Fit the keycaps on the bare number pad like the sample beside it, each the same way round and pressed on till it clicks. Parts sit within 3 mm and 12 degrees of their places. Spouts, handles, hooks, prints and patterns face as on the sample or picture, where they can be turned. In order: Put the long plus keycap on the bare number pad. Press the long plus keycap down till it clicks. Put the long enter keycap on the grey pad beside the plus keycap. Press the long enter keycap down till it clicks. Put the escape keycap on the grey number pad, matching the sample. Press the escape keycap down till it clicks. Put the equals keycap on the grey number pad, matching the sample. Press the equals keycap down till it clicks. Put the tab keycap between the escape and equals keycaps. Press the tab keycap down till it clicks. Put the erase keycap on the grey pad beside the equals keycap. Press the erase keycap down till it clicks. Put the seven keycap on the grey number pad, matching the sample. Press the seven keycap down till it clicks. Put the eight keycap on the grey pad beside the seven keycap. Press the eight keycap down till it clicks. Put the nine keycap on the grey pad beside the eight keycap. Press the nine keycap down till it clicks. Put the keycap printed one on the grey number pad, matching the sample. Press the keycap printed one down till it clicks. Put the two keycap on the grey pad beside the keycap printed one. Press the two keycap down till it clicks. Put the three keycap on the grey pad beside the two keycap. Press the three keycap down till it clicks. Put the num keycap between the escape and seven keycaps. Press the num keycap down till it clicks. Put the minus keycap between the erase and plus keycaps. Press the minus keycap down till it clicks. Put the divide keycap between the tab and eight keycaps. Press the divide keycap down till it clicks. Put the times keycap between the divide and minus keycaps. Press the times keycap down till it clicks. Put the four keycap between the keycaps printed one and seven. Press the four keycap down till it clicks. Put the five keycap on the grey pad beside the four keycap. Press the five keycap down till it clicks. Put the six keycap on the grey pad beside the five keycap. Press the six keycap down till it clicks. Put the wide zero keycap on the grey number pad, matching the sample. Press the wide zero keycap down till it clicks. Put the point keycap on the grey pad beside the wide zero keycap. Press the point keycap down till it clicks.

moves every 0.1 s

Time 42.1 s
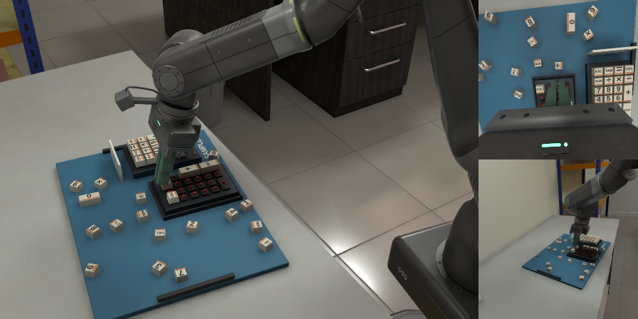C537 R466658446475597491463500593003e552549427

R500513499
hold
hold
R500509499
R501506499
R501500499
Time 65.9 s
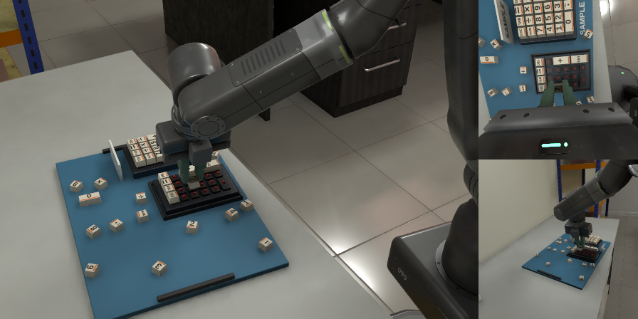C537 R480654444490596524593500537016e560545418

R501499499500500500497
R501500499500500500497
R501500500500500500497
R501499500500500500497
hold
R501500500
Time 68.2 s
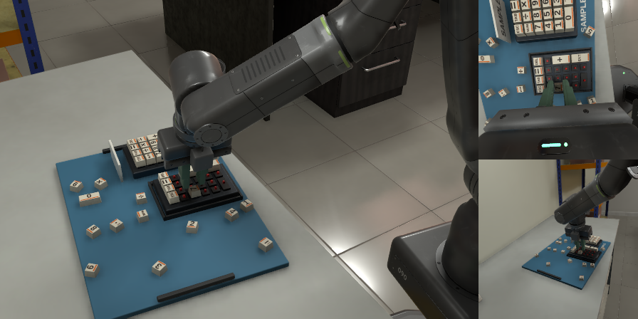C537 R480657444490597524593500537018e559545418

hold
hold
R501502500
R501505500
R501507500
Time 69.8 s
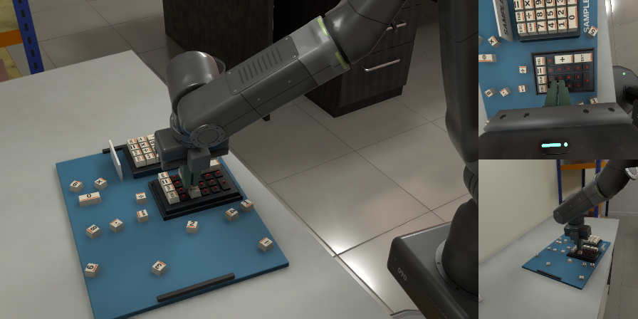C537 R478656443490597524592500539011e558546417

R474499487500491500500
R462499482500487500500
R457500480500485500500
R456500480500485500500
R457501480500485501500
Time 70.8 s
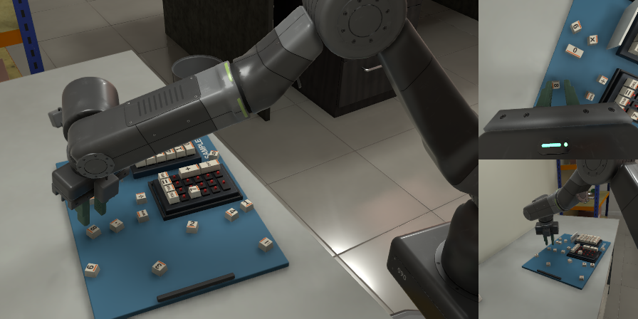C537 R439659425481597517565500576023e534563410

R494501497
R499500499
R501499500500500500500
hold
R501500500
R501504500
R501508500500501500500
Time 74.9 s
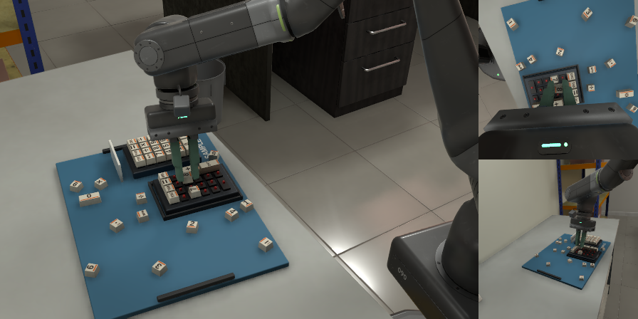C537 R479654443507596475404500471016e550551429

R506499502501491500500
hold
hold
hold
R500504500
R500508500
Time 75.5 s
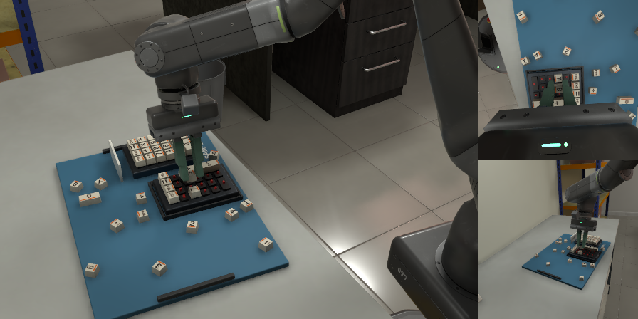C537 R480654444509597476407500463016e550551429

R501510500
R501508500
R501505500
R501503500500500500510
R502501499500500500505
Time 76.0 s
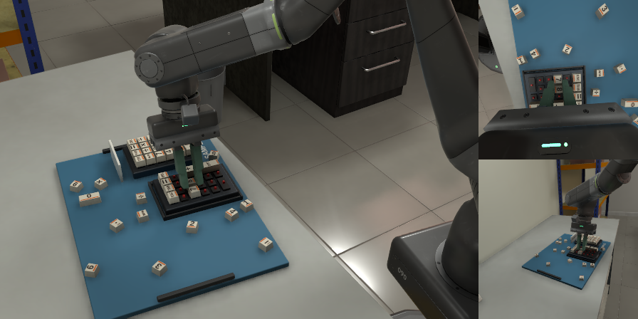C537 R480658444510597476407500463016e548552430

hold
hold
R501500500
hold
hold
hold
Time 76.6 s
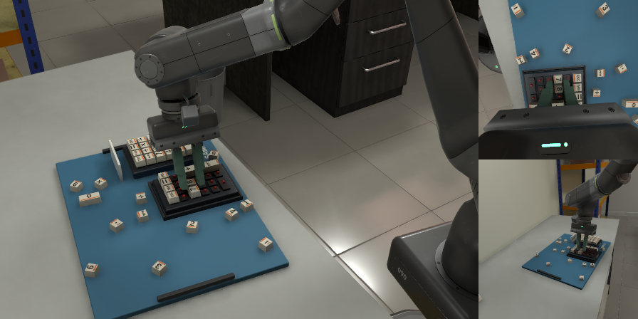C537 R480659444510597476407500463021e548552430

R501495500
R501491500500500500486
hold
R501497500
hold
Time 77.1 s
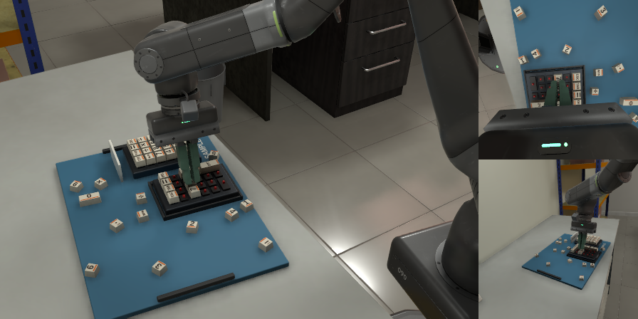C537 R480656444510597476407500463003e549552430

hold
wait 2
R501501499
R501504499
R501507499
R501508499
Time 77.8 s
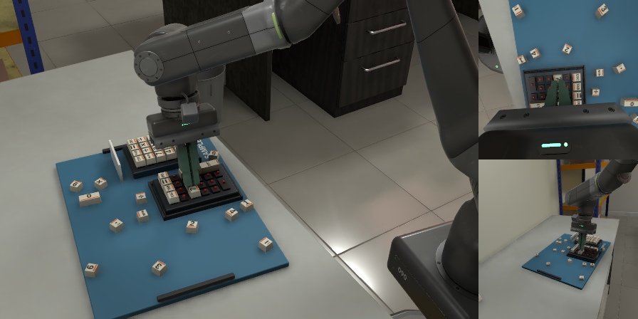C537 R480658444509597476407500463003e548552430

R502511499
R502513498
R502513499
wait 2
R501510499
R501506499
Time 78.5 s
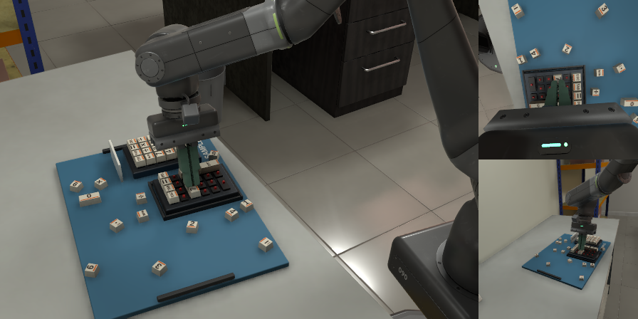C537 R480658444509597476407500463003e548552430

R501500499
R500495500500502500520
R495494500500507500500
R488496501500515500500
R475499502500529500500
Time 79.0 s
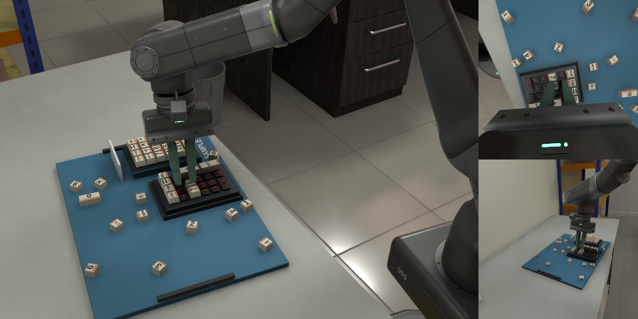C537 R475657444506597475402500479023e548552430

R464499503500542500500
R459499504500547500500
R459499505500548501500
R460499506500548501500
R460499506500548500500
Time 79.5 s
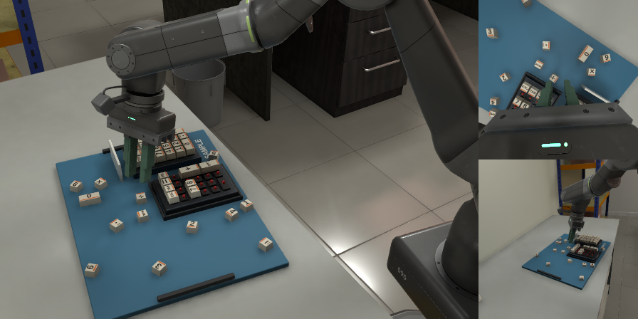C537 R454656447485597479421500561023e541557431

R461499506500549500500
R461499507500549501500
R462500508501548501500
R462503508500547500500
R465504506500545500500
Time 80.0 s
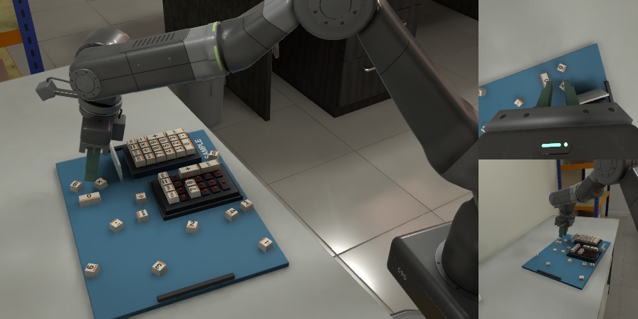C537 R434657451475597497488500599023e531565428

R470504507500541501500
R479503504500530501500
R488503503500518501500
R495501501501509501500
hold
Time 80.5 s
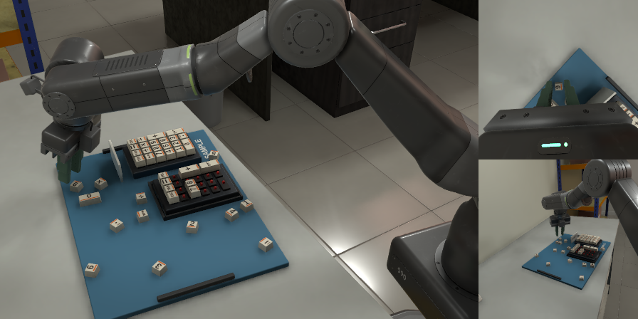C537 R424659453476597510536500593023e523574426

R501498500500500500500
hold
hold
R501504499
R501508499500501500500
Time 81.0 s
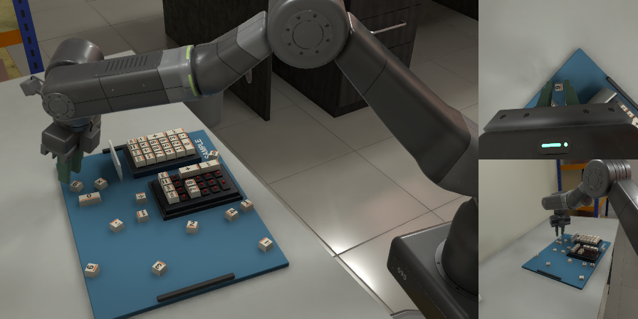C537 R424661453476597509536500593023e523574426

R501510499
R501508499
R501505500
R502502500
hold
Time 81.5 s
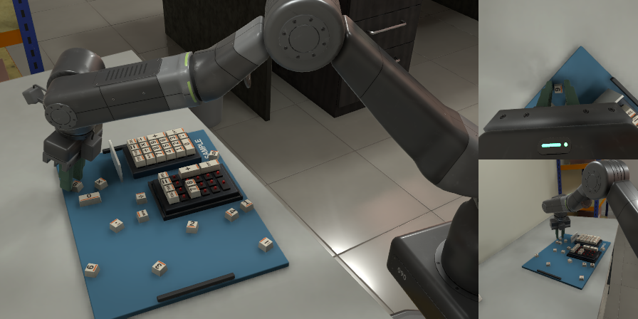C537 R424664454476597509536500593023e522575426

R501499499
R501499499500500500489
hold
hold
R501499500
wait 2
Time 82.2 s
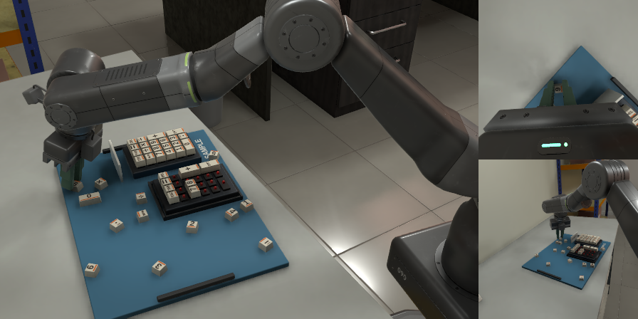C537 R424664453476597509536500593016e522575426

hold
hold
R501492499
R502484499
R509479499500504500500
R519479500500508500500
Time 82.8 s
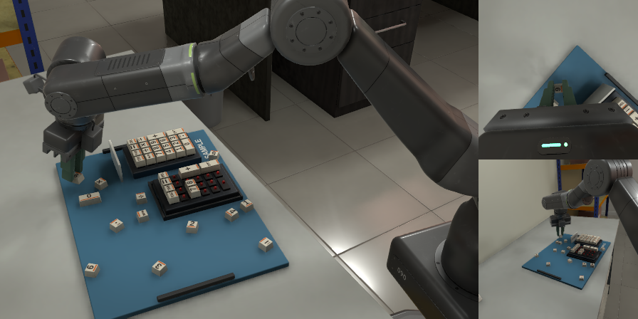C537 R426658453476597510540500592016e524573426

R535482500500515500500
R548486499500521500500
R555492499501524500500
R556497499501525500500
R555499500500525500500
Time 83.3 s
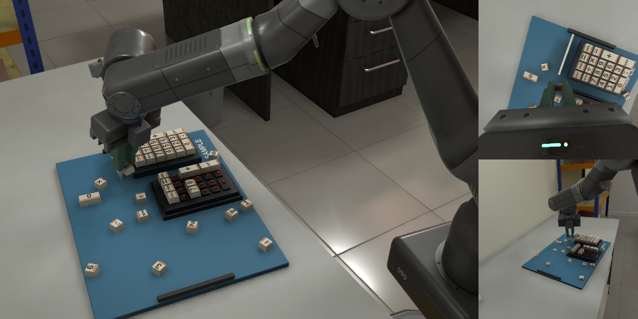C537 R452654453482596519573500569016e541557423

R555499500500525500500
R552499499500523499500
R546499498500520499500
R534500499500515500500
R522500499500510500500
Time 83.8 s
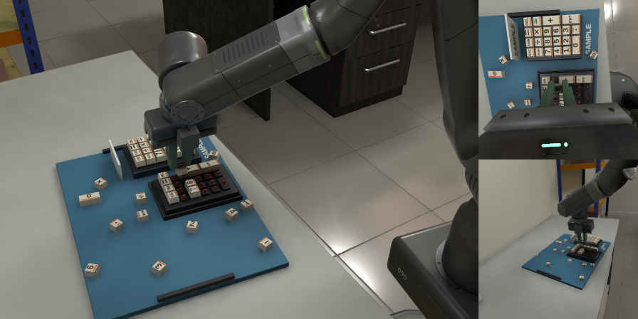C537 R475654453489596524592500539016e555547421

R510499500
R503499500
hold
hold
R501503499
R502508499
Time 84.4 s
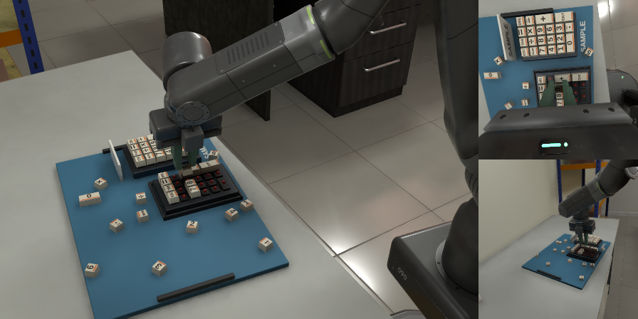C537 R476654453490597524593500537016e556547421

R502510499
R501508499500501500500
R500505499
R501503500500500500510
R501501500500500500505
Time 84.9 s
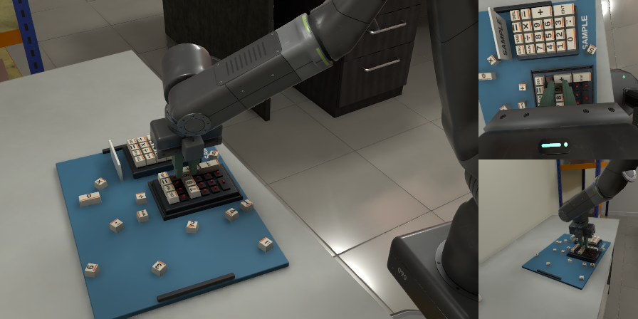C537 R476658453491597524593500536016e554548421

hold
hold
hold
hold
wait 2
R501495500
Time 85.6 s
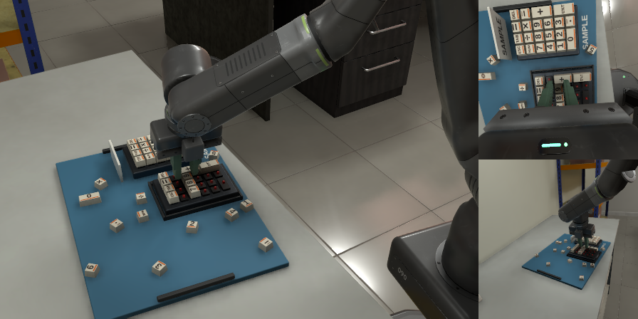C537 R476658453491597524593500536021e554548421

R501492500500500500486
R502493500
hold
hold
R501500499
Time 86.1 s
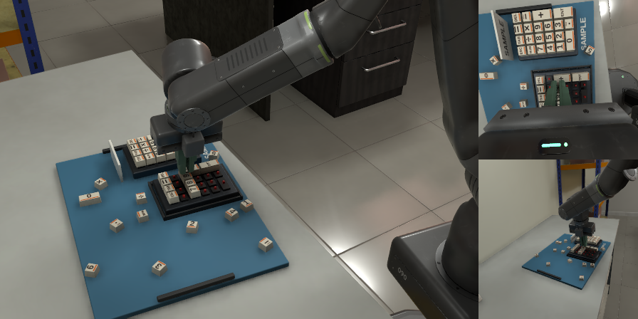C537 R476656453491597524593500536003e555547421

hold
hold
R501502500
R501504500
R500507500
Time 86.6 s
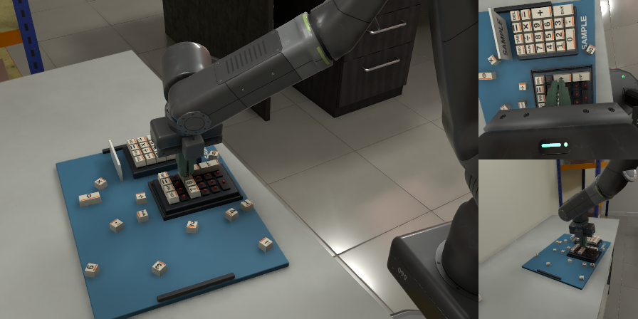C537 R476658453491597524593500536003e555548421

R500508500
R500511501
R500513501
hold
hold
R500510500
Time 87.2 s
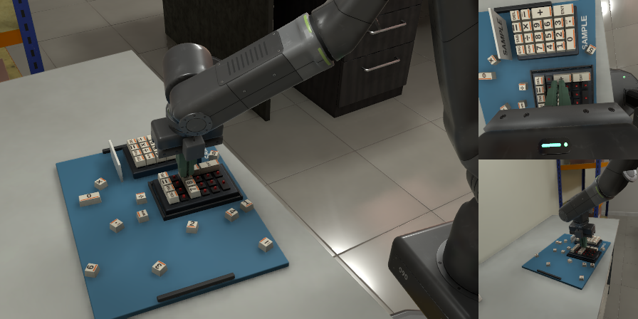C537 R476658453490596524593500536003e554548421

R500506500
R500500500
R502495499500499500520
R508492496500497501500
R517491492500495501500
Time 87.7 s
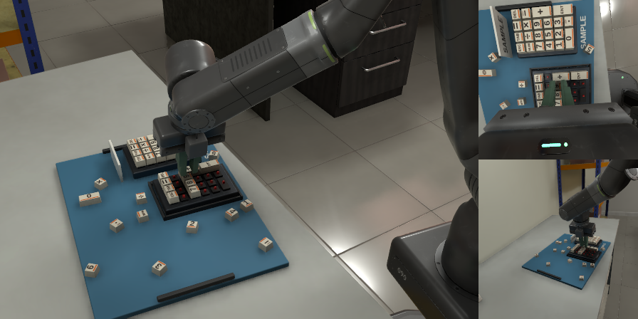C537 R478656452490597524592500539021e556547421

R531493485500490500500
R543495479500486500500
R546501477500485500500
R542507480500486500500
R530511485500490500500
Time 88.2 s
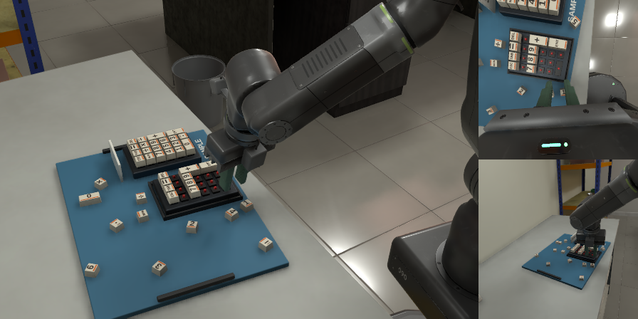C537 R499657441484596521580500560023e574539418

R519510491499494500500
R509506496
R503502499
hold
hold
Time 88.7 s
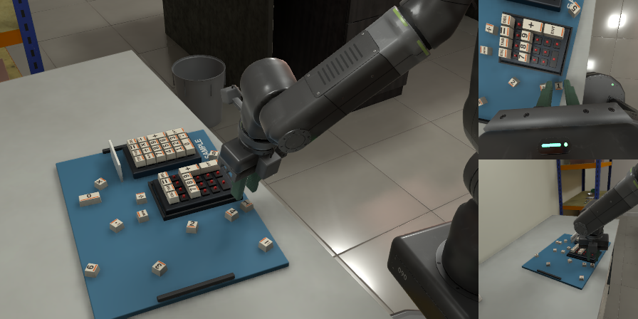C537 R502659440484597520578500562023e577538418

hold
hold
hold
R500500500
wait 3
R500504499
R500509499500501500500
R501511500
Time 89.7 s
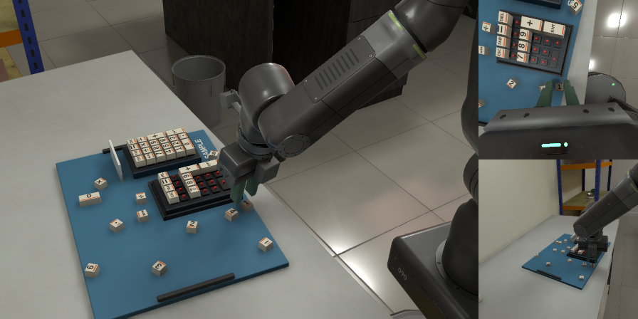C537 R502662440484597520579500562023e575539418

R501509500
R501506500
hold
hold
R501500500500500500490
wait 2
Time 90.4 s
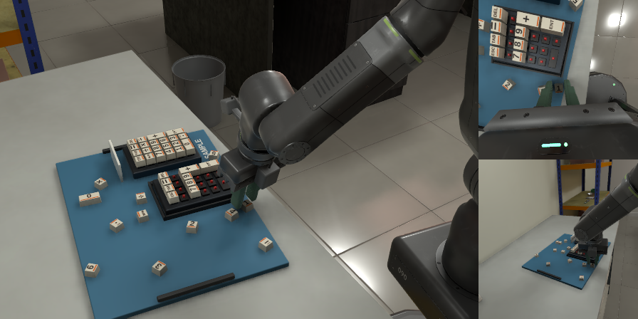C537 R502664440484597520579500562023e572540417

hold
hold
hold
R500492500500500500497
R500484500500499500497
R498480501501493500497
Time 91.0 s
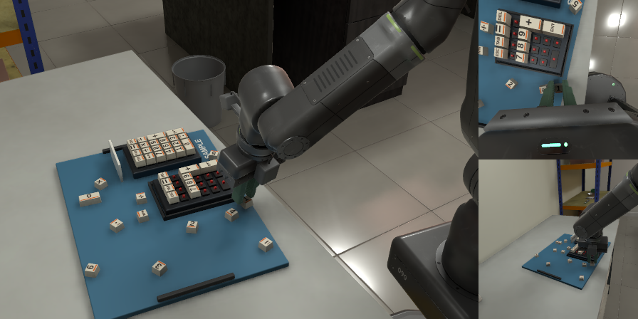C537 R502661440484597520578500562016e575539418

R494481502501484500497
R487484503500471500497
R483488505500459500497
R481492505500454500497
R481497505500453500497
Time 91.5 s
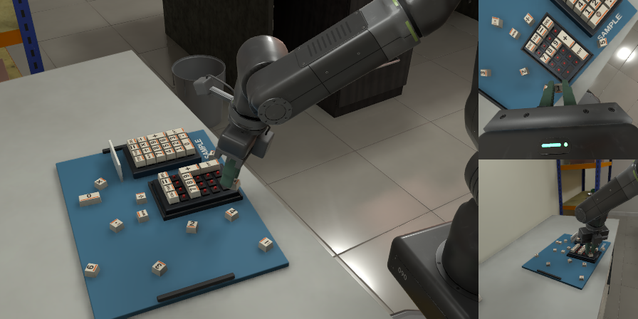C537 R495654442476597508532500595016e578538420

R483500505500454500497
R485500505500457500497
R489499503500467500497
R493499501500478500497
R497499500500489501497
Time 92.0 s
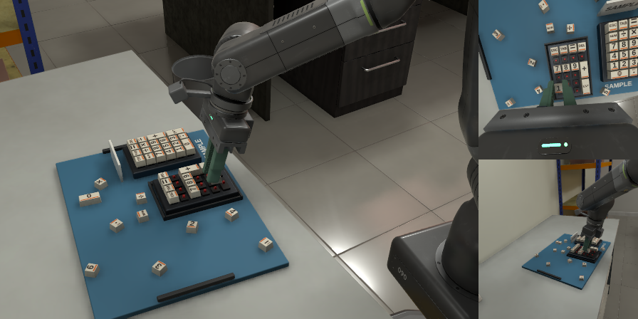C537 R488654444476597492470501595016e571540424

R500499500500496501497
R502500500501499500497
R501500500501500500497
R501500499500500500497
R501499499500500500497
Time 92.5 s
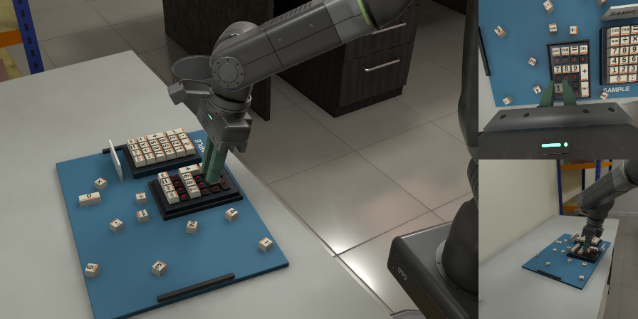C537 R487654444476597491464500593016e571540425

R501499500500500500497
R501503500
R501508500
R501510500500499500497
R501509500500499500497
R501506500500500500497
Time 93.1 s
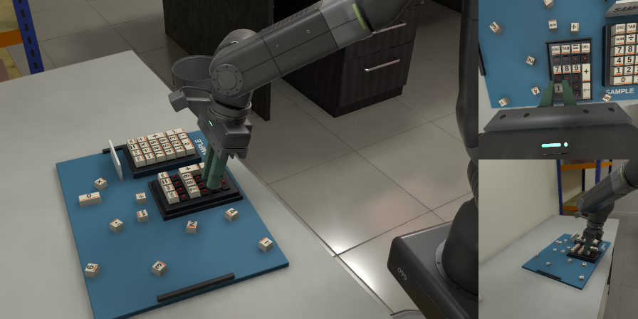C537 R487657444476597490463500593016e569541425

R501504500500500500510
R501502500500500500505
hold
hold
hold
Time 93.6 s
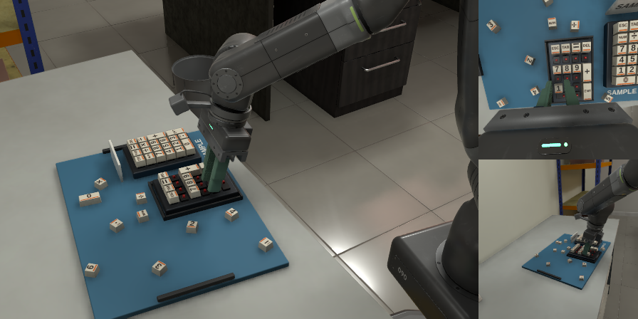C537 R487659444476597490463500593021e568542425

hold
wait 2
R501495500
R501491500500500500486
hold
hold
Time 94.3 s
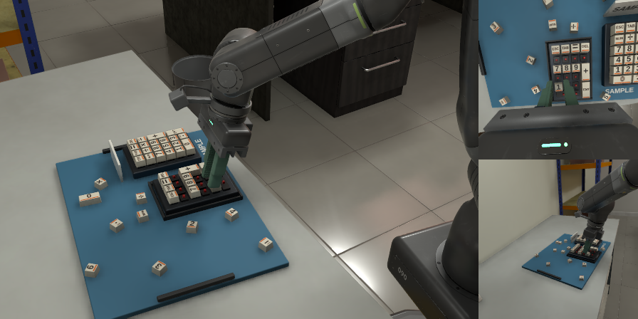C537 R488657444476597490463500593011e569541425

hold
hold
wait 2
R501501499
R501504499
R500507499
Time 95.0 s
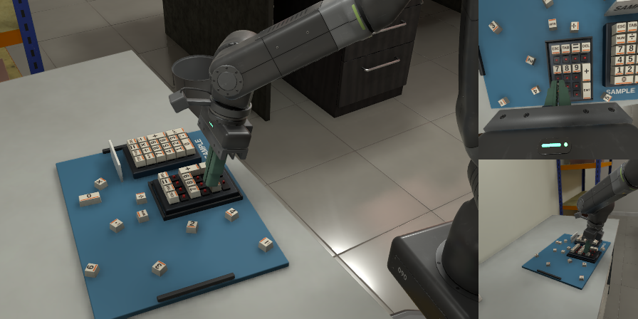C537 R487658444476597490463500593003e568541425

R500508500
R500511500
R500514499
hold
hold
R500510500
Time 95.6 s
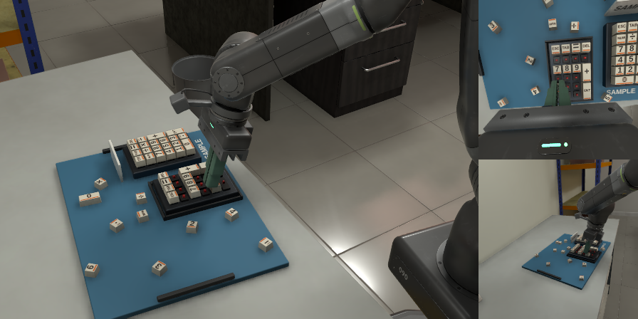C537 R487658444475596490463500593003e568541425

R500506500
R500500500
R500495499500501500520
R498494495500504500500
R495496488500509500500
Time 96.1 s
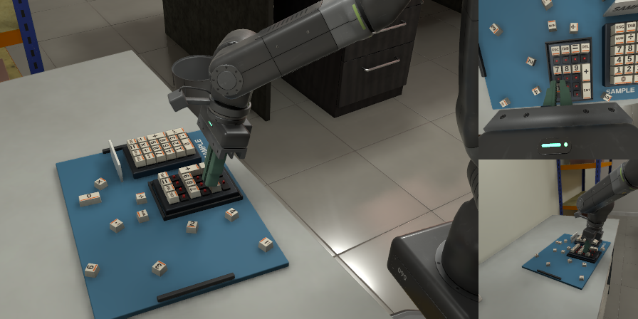C537 R487657443476597491465501594017e569541425

R489499477501518500500
R485500469501525500500
R484502466500526501500
R486505470500524501500
R490506478500518501500
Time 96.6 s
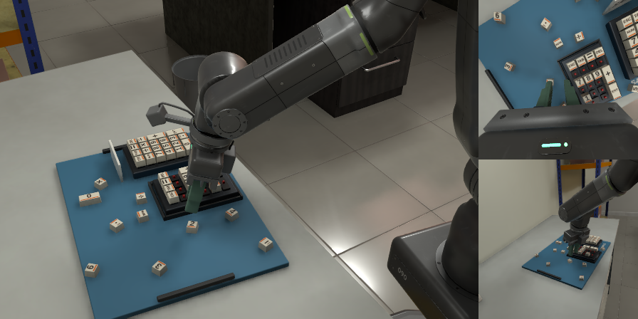C537 R480658429474597502504499600023e565542417

R494505486499511500500
R498503494499505500500
hold
hold
hold
hold
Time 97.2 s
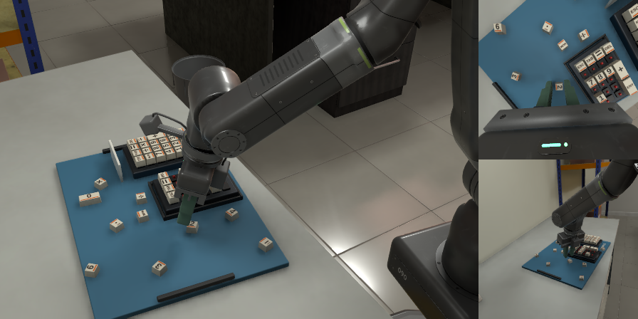C537 R478659425475597504515500599023e563543415

R501504500500501500500
R502509500
R501510500500501500500
R501509500
R501506500
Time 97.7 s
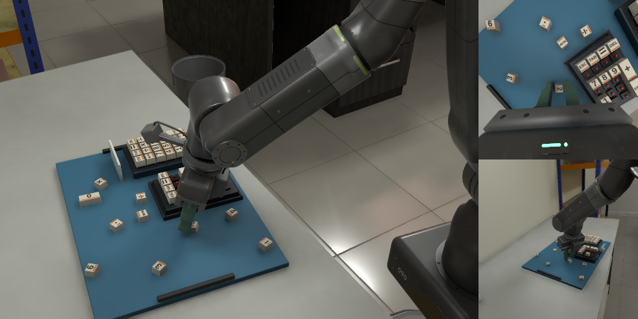C537 R478664425475597504516500599023e561545415

R501503500
hold
hold
R501499500500500500489
hold
hold
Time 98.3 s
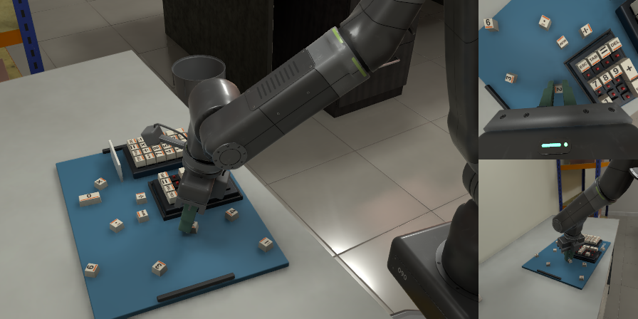C537 R478664425475597504516500599016e560545415

hold
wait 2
R501492500
R501484500500499501500
R502480502500492501500
R503481505500483500500
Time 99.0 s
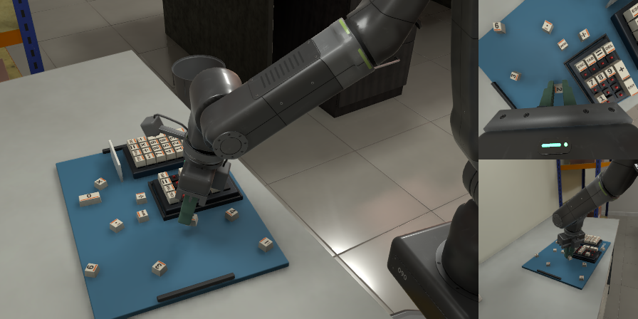C537 R478659425474596503511500599016e564543415

R505484510500471499500
R506487513500461500500
R507492515500455500500
R508496516500452500500
R510500516500450500500
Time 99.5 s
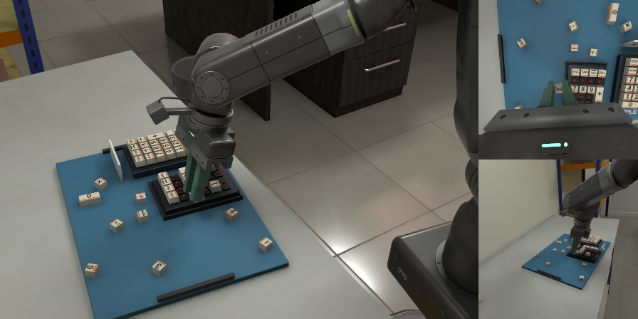C537 R481653432479597485444500583016e566542422

R510500517500448500500
R511499518500447500500
R511500519500447500500
R511500519500450501500
R510500518500454500500
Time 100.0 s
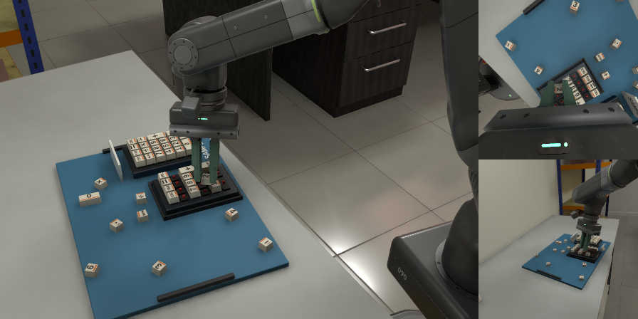C537 R486654442499596474400500503016e559546429

R509499515501463500500
R506499510501475500500
R504499504500487501500
R502500501500495500500
hold
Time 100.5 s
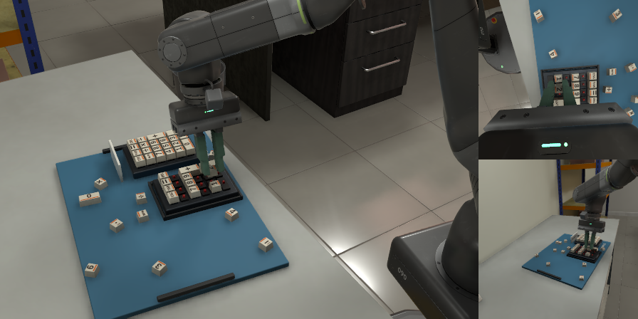C537 R489654447510597476407500463016e556547431

hold
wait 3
R502498499
hold
hold
hold
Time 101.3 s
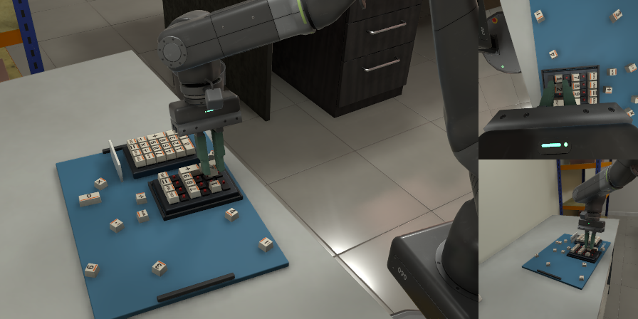C537 R489653447510597476407500463016e556547430

R500504500
R500509500
R500510500
R501508500
R502506500
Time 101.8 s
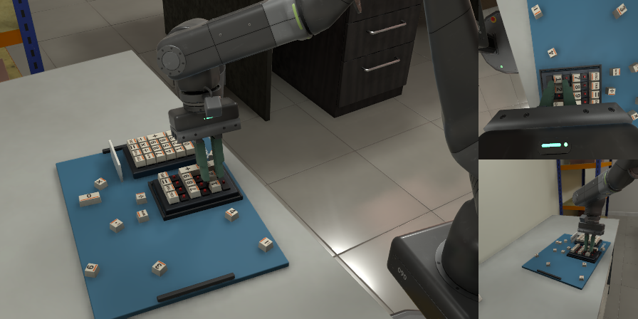C537 R489657447510597476407500463016e554549431

R501504499500500501510
R501501499500500501505
hold
hold
hold
